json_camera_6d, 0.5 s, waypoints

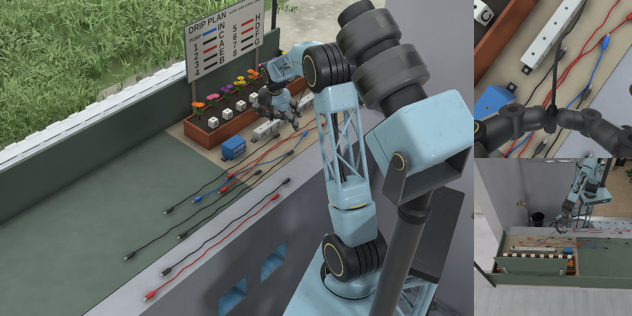R 134 -155 1987, 2 47 88, 98 16 -11, 7, tips 0 -17 158, 30 97 175, 0 13 159, -30 96 176. Camera 2276, 0 -76 -65
{"arm": {"position": [0.134, -0.155, 1.987], "rotation": [0.191, -0.868, 0.457, 0.981, 0.159, -0.108], "gripper": 0.007, "thumb": [0.000, -0.017, 0.158], "index": [0.030, 0.097, 0.175], "middle": [0.000, 0.013, 0.159], "ring": [-0.030, 0.096, 0.176]}}

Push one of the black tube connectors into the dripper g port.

{"arm": {"position": [0.102, -0.305, 2.009], "rotation": [0.084, -0.990, 0.116, 0.996, 0.084, 0.000], "gripper": 0.000, "thumb": [0.000, -0.001, 0.147], "index": [0.030, 0.095, 0.176], "middle": [0.000, -0.013, 0.143], "ring": [-0.030, 0.094, 0.176]}}
